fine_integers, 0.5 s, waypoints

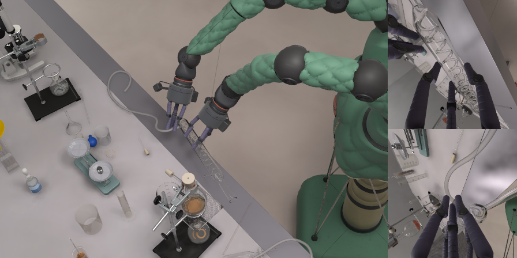R 728 69 104, 24 66 -71, 14 -75 -65, 14. L 646 114 94, 55 38 -74, -62 -42 -67, 52. Camera 374 1180 1696, 14 -56 -81, -99 -11 -9
72757,6855,10447,-23943,-613,-3589,1400,64566,11406,9351,-21712,11486,-4360,5194

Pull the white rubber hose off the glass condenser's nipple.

74698,8141,11383,-23935,-575,-3647,0,63562,10712,9005,-21659,11615,-4414,4222
